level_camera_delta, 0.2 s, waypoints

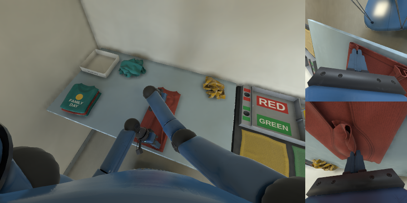R 77 792 518, 41 83 38, -88 26 39, 5. L 27 803 206, 55 81 -20, -76 59 28, 2. Base. Head 6 58. Camera 848, 0 85 53, 100 0 0

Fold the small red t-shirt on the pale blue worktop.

R496502498503498508519 L497498501506500519521 B500500500
